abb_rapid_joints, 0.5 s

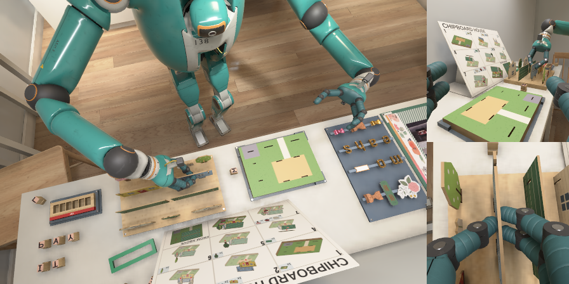R joints 35 65 -25 97 90 -69 40, 487 -285 881, 23 49 -84, 95 -30 9, 0, tips 0 -7 145, 12 8 146, -12 7 146. L joints 38 35 -10 55 139 -79 -11, 552 200 949, 25 -95 18, -97 -26 -4, 105, tips 0 61 146, 12 -61 146, -12 -60 146. Torso joints 482. Base. Camera 651 -266 1524, -33 15 -93, 49 87 -3
T_ROB_R: MoveAbsJ [35.2,65.0,-25.0,97.5,89.7,-68.7,40.4], vmax, fine, tool0;
T_ROB_R: g_MoveTo 0.0;
T_ROB_R: Set_thumb [0.0,-7.0,145.2];
T_ROB_R: Set_index [11.5,7.9,145.9];
T_ROB_R: Set_middle [-11.5,7.4,146.3];
T_ROB_L: MoveAbsJ [37.6,34.6,-9.5,55.4,139.1,-78.5,-10.9], vmax, fine, tool0;
T_ROB_L: g_MoveTo 104.7;
T_ROB_L: Set_thumb [0.0,61.2,146.0];
T_ROB_L: Set_index [11.5,-60.7,146.5];
T_ROB_L: Set_middle [-11.5,-60.5,146.4];
Set_torso [481.7];
Set_base [0.0,0.0,0.0];

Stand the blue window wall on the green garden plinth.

T_ROB_R: MoveAbsJ [45.2,64.3,-25.5,98.8,90.5,-75.1,48.4], vmax, fine, tool0;
T_ROB_R: g_MoveTo 0.1;
T_ROB_R: Set_thumb [0.0,9.4,136.3];
T_ROB_R: Set_index [11.5,-5.1,140.0];
T_ROB_R: Set_middle [-11.5,-4.7,140.1];
T_ROB_L: MoveAbsJ [37.7,34.5,-9.6,55.0,139.1,-78.7,-11.0], vmax, fine, tool0;
T_ROB_L: g_MoveTo 105.0;
T_ROB_L: Set_thumb [0.0,61.4,146.0];
T_ROB_L: Set_index [11.5,-60.7,146.1];
T_ROB_L: Set_middle [-11.5,-60.7,146.1];
Set_base [0.0,-0.1,0.0];
